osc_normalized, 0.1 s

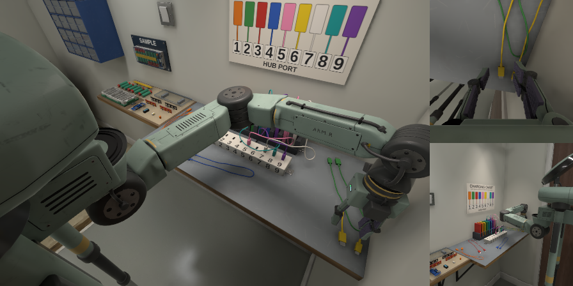R 540 -439 55, 0 0 -100, 22 -98 0, 48. Base. Camera 168 -330 534, 58 47 -66, 60 -80 -4

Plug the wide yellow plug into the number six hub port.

[-0.004, 0.001, -0.047, 0.000, 0.000, 0.000, 0.62, 0.000, 0.000, 0.000]
